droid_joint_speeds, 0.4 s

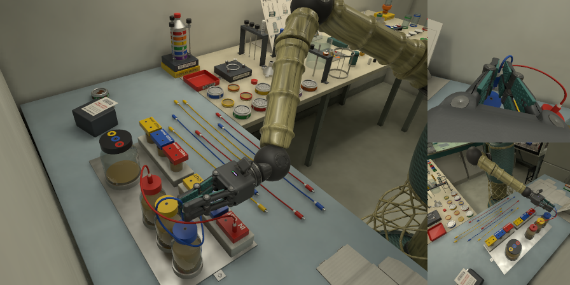R joints 118 11 51 97 -4 50 134, 923 188 223, 88 47 -1, 47 -88 1, 11. Torso joints 523. Camera 929 621 737, -10 -77 -63, -99 12 1

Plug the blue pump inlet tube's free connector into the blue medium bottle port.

[-0.02, -0.01, -0.01, 0.00, -0.02, 0.05, -0.01, 1.00, 0.000]
